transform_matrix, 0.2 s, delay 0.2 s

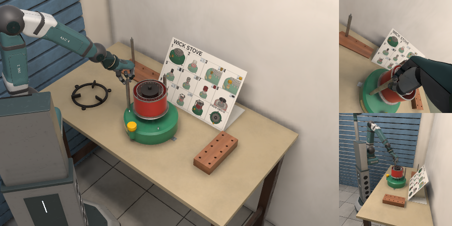R 222 -392 257, 1 -3 -100, 35 -94 3, 2, tips 15 35 124, 16 60 125, 7 44 63. Base. Camera -1178 -327 1427, 70 -13 -70, -18 -98 0
matrix: 0.936 0.352 0.009 0.222 0.352 -0.936 -0.033 -0.392 -0.003 0.034 -0.999 0.257; gripper: 0.002; thumb: 0.015 0.035 0.124; index: 0.016 0.060 0.125; middle: 0.007 0.044 0.063
base: 0.000 0.000 0.000

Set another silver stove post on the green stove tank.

matrix: 0.936 0.352 0.010 0.221 0.352 -0.935 -0.034 -0.392 -0.003 0.035 -0.999 0.253; gripper: 0.000; thumb: 0.016 0.049 0.119; index: 0.017 0.046 0.120
